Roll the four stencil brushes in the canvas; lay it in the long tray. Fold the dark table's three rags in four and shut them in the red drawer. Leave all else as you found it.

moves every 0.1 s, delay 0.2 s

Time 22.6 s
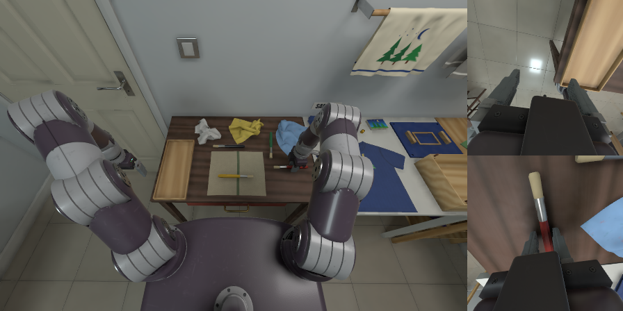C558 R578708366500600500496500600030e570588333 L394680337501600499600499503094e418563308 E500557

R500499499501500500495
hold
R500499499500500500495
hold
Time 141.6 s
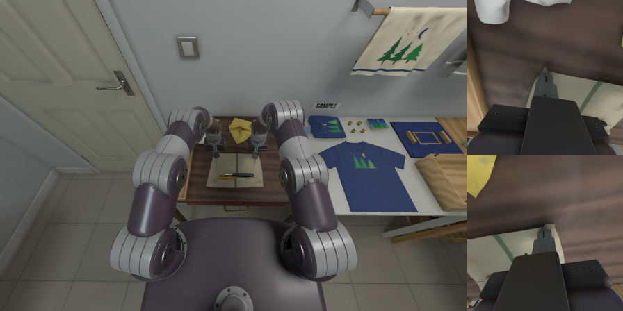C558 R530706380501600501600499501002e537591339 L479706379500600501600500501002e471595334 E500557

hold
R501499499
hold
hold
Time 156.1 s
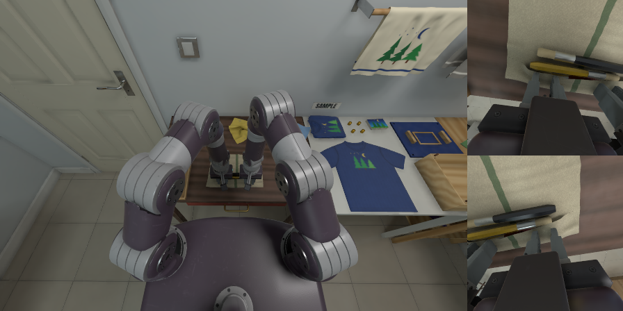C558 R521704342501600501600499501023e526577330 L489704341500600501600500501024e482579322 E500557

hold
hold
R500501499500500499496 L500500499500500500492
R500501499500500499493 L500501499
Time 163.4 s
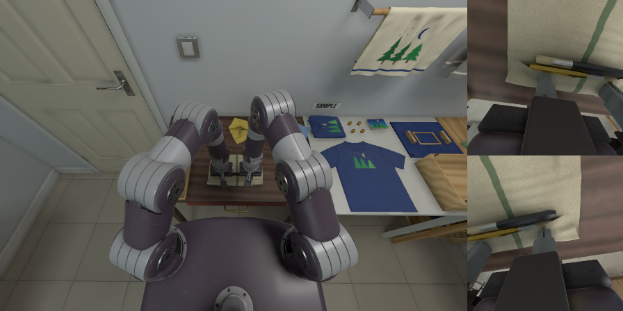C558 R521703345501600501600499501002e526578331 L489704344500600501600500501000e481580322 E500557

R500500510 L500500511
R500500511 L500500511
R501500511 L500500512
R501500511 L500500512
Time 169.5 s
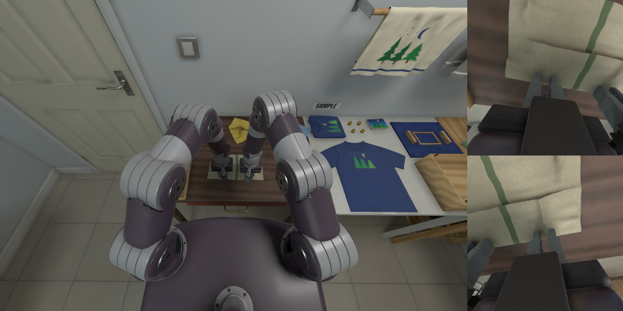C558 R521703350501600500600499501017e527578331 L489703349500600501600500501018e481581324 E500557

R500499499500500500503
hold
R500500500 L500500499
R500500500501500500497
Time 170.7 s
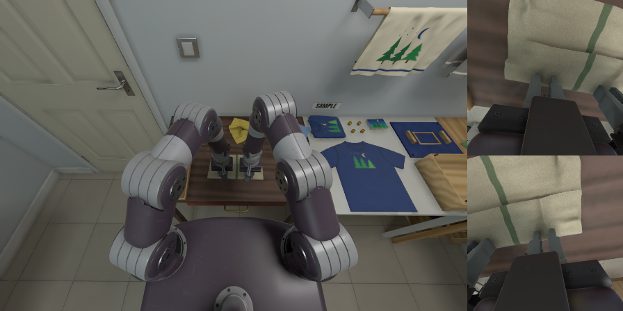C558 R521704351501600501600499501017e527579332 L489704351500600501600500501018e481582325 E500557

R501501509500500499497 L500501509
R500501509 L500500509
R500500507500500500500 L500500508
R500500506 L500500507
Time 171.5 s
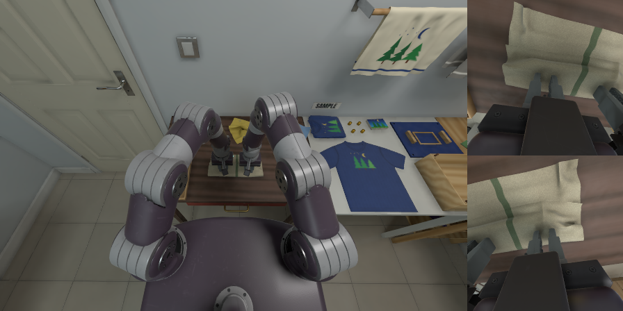C558 R521704358501600500600499501017e528581333 L489704358500600501600500501018e480584327 E500557

hold
R500500499500500500497
hold
hold
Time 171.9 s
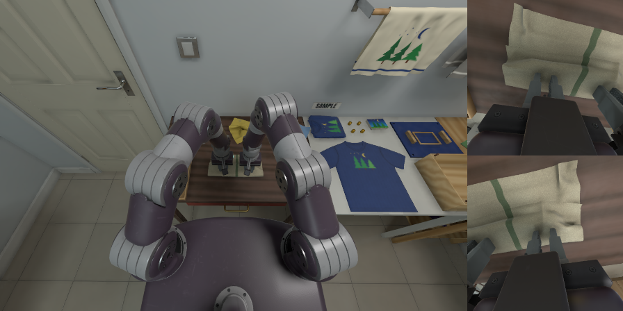C558 R521704358501600500600499501020e529581333 L489704358500600501600500501018e480584327 E500557

hold
hold
hold
hold
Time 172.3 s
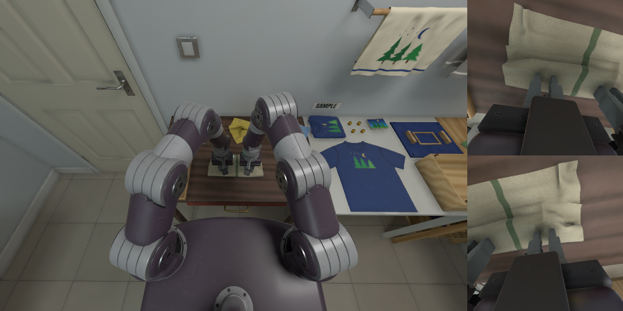C558 R521704358501600500600499501017e529581333 L489704358500600501600500501018e480584327 E500557

R500500499501500500503
hold
R500500499500500500497
hold
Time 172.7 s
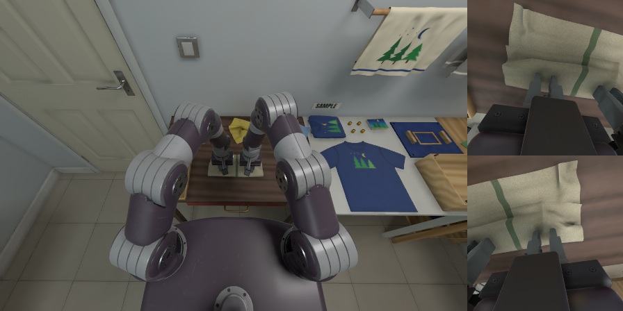C558 R521704358501600501600499501020e529581333 L489704358500600501600500501018e480584327 E500557

hold
R501495501500500500509 L499494501
R502490504500500500510 L499489503499500500508
R502487511500500500508 L500487511
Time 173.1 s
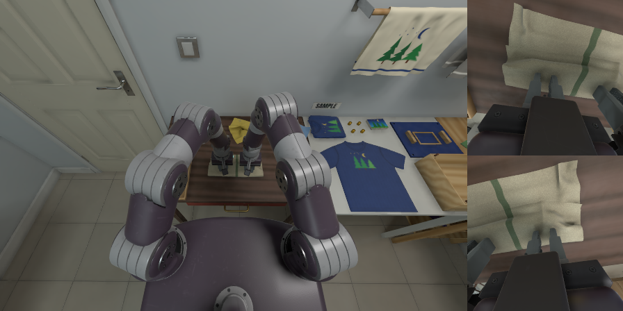C558 R521704358501600500600499501020e529581333 L489704358500600501600500501018e480584327 E500557

R502489518500500500508 L500489518499500500519
R501493525 L500494525
R501498529500500500512 L500498529500500500526
R501501528 L500501528
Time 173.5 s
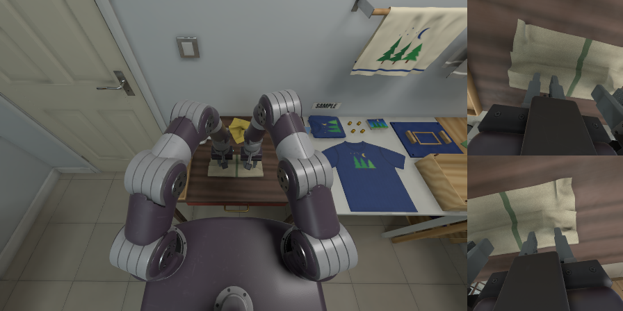C558 R521699364500600500600500501038e531579333 L489699364500600499600500501035e478583327 E500557

R501502524 L500503524
R500507515 L500507515
R500511507 L500511507
R500514503 L500514503
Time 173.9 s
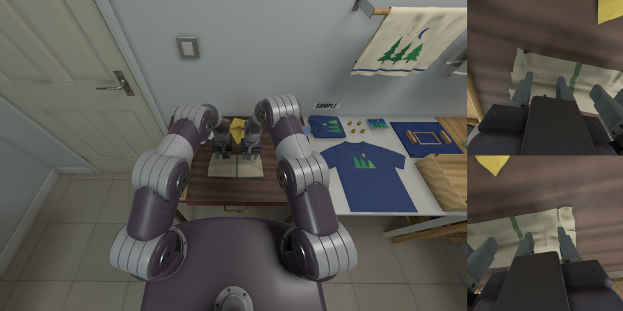C558 R521700374500600500600500501047e532584336 L489700374500600499600500501047e477589331 E500557

R500514502 L500514501
R500512500 L500511500
R500508499 L500508500
L500504499
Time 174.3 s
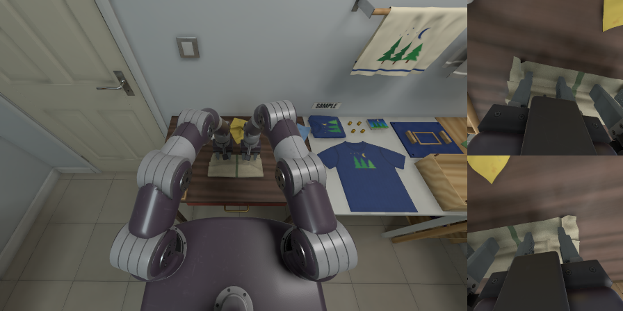C558 R521706377500600500600500501047e532591337 L489706376500600499600500501047e477595333 E500557

R500500499
hold
hold
hold
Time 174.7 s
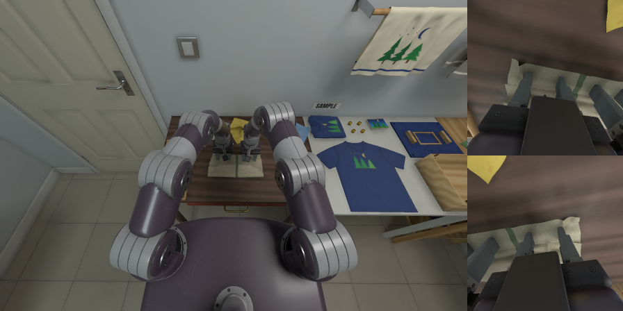C558 R521708377500600500600500501047e532593338 L489708376500600499600500501047e477597333 E500557

hold
R500499498 L500499498
R500499496 L500499496
R500499494 L500499493
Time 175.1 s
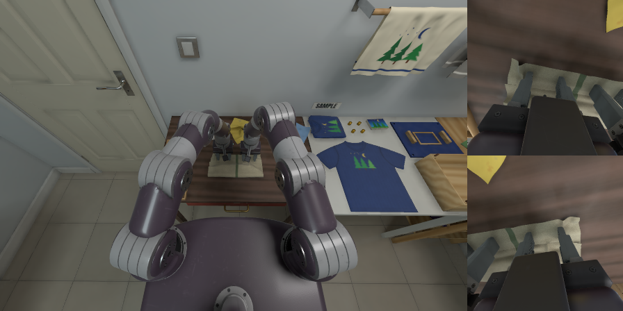C558 R521708376500600500600500501047e532593338 L489708376500600499600500501047e477597333 E500557

R499499493 L500499492
R499499492 L500499492
R500499491 L500499492
R500499492 L500499493
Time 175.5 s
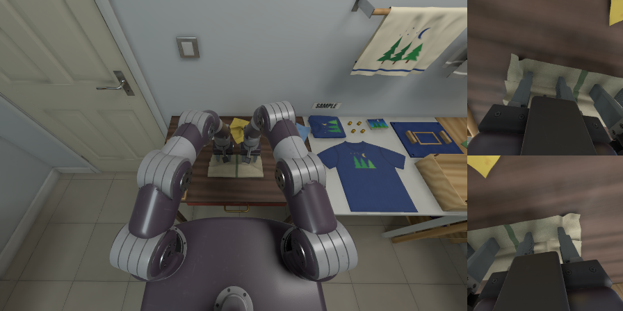C558 R521708374500600500600500501047e532591338 L489708374500600500600500501047e478596332 E500557

R500499492 L499499492
R500500493 L500499493
R500500495 L500499495
R500499497
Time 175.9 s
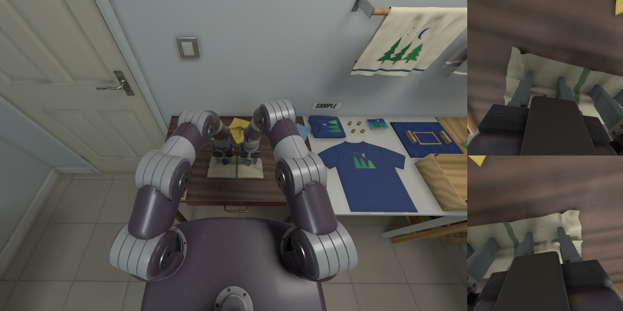C558 R521708372500600500600500501047e531590337 L489708371500600499600500501047e478594332 E500557

hold
hold
hold
hold
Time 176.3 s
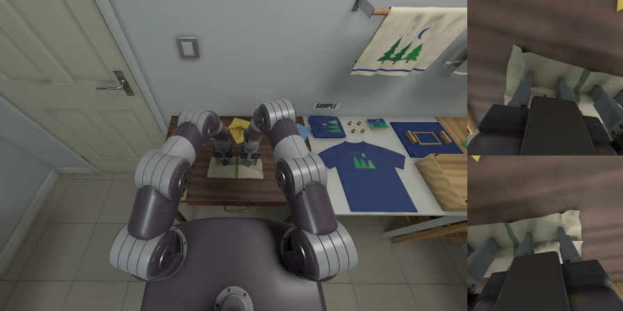C558 R522708371500600500600500501047e531589337 L489708370500600500600500501047e478593331 E500557

hold
R500499501 L500499500
R500498502 L500497502
R500493504 L500493504
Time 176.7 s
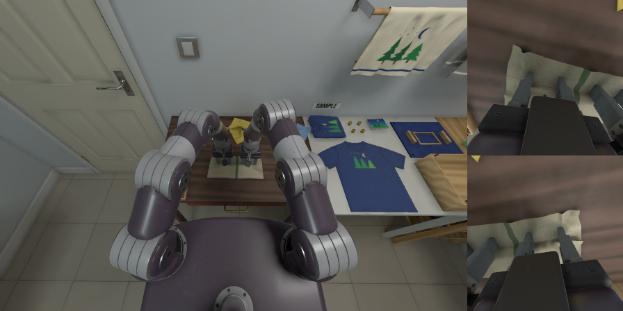C558 R522708371500600500600500501047e531589337 L489708370500600499600500501047e478594331 E500557

R500488505 L500489505
R500483505 L500483505
R500480503 L500479503
R500481502 L500481502
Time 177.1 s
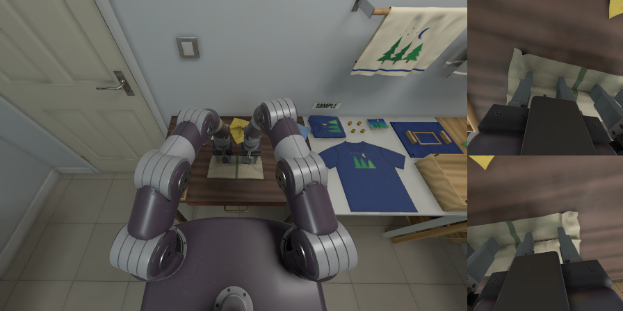C558 R521705373500600500600500501047e532588336 L489705372500600499600500501047e478592331 E500557

R500486501 L500486501
R500493500
hold
hold
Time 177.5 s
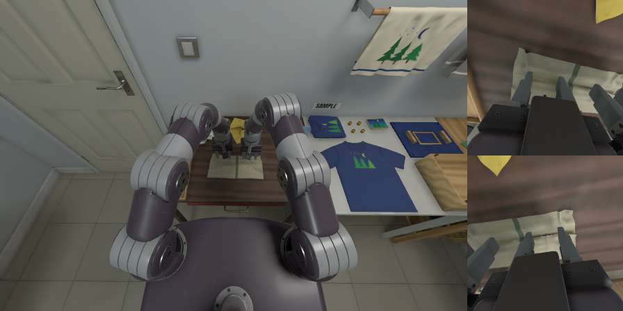C558 R521698374500600500600500501047e532583335 L489698374500600500600500501047e477587331 E500557

L500499499
hold
R500499499500500500497 L500499499500500500497
R501501501 L499501501500500500497
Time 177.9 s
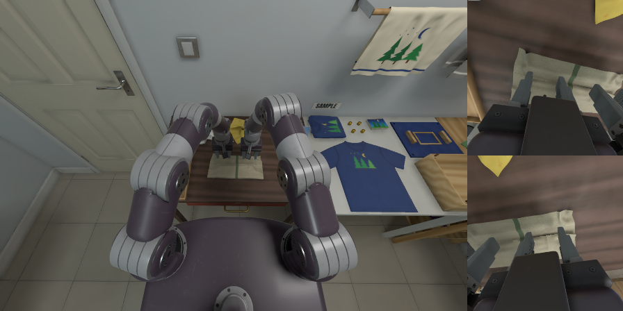C558 R521698374500600500600500501047e532583335 L489698374500600499600500501047e477587330 E500557

R502504504500500500488 L497504505500500500488
R504508508 L496508509
R505511510500500500496 L496511511501500500496
R504512510 L496512510
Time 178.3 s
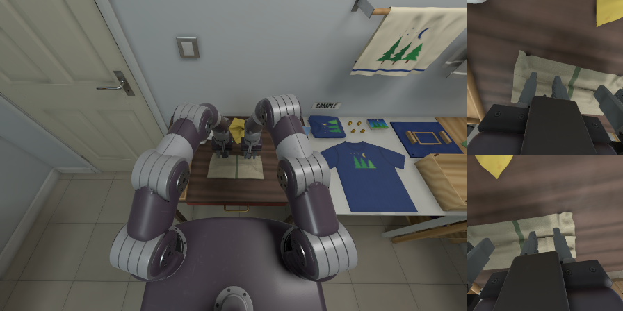C558 R522699375500600500600500501032e532584336 L488699375500600499600500501032e477589331 E500557

R503512507 L497512508
R502511504 L498511504
R501509502 L499509502
R500507500 L500506501
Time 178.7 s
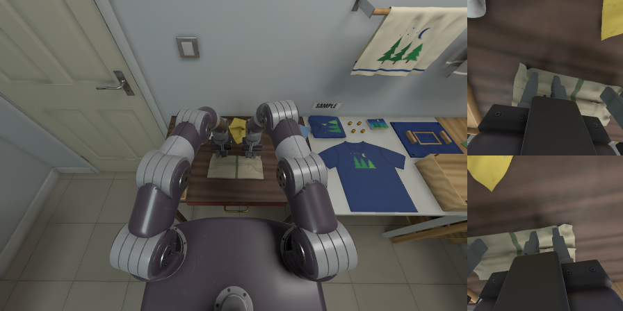C558 R523705379500600500600500501028e534591338 L487705379500600500600500501028e476595333 E500557

R500504499 L500504499
L500502499
hold
R500499499
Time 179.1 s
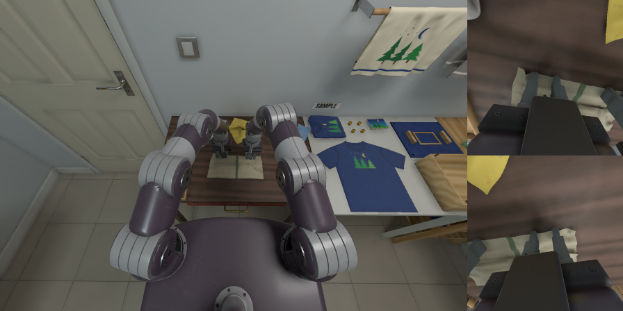C558 R524708380500600500600500501028e534594339 L487708380500600500600500501028e476598334 E500557

hold
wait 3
R500500499
R500501499 L500501499
R500502499 L500502499
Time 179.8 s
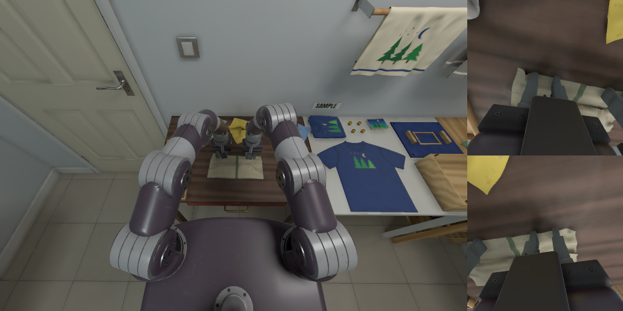C558 R524708380500600500600500501028e534594339 L487708380500600500600500501028e476599334 E500557

R500502499500500500493 L500503499500500500496
R499503499
R499503499500500500497 L500503499499500500496
R499502499 L501503499499500500494
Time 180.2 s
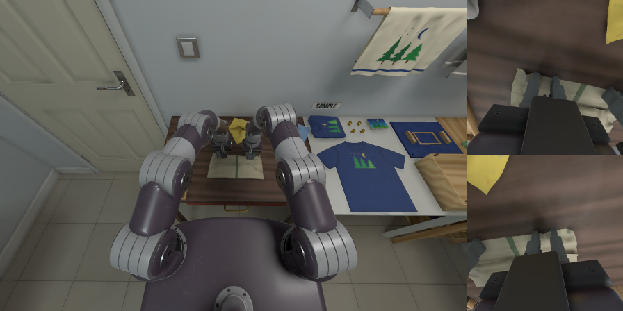C558 R523708380500600500600500501022e534595339 L487708380500600500600500501024e476599335 E500557

R499502499500500500497 L502502499500500500493
R498503499
R498503499500500499494 L501503498
R498502499 L502502498500500500497
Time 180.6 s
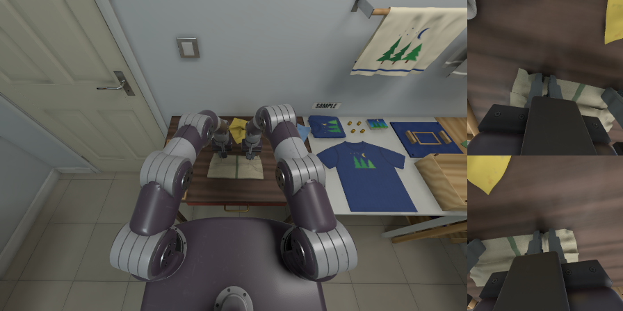C558 R523708380500600500600500501016e533595339 L487708381500600500600500501014e476600335 E500557

R499502498 L502502498500500500493
R498502498500500500497 L502502498500500500497
L502502498500500500503
R498502498500500500497 L502502498
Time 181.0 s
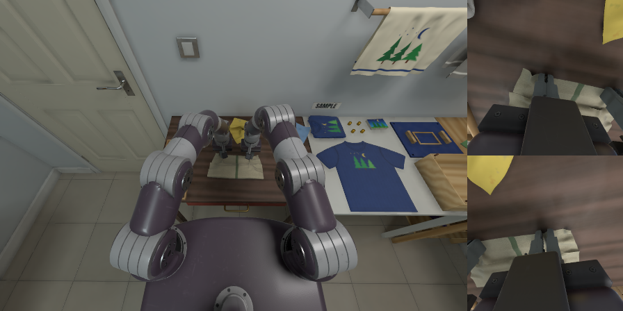C558 R522708380501600501600499501005e533595339 L488708380500600500600500501004e476600335 E500557

R498502499 L502502498499500500495
R498502499 L502502498
L502502498
R499502498 L502502498
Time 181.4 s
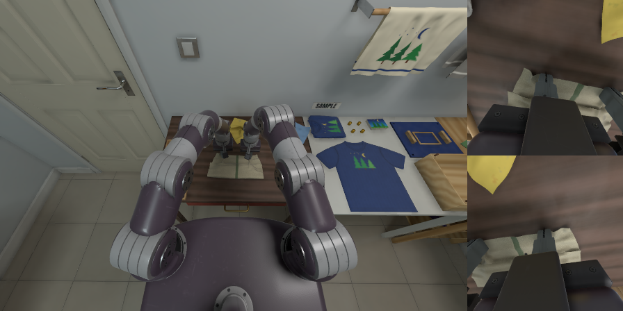C558 R521708380501600501600499501002e532595339 L489708380500600500600500501001e477600335 E500557

hold
hold
R500503499
hold
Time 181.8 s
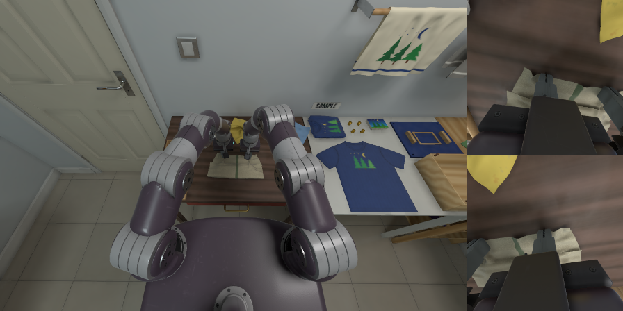C558 R521708380501600501600499501002e532595339 L489708380500600500600500501001e477600334 E500557

hold
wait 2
R500500498 L500500498
R500498497 L501497497
R500493496499500500500 L501492496
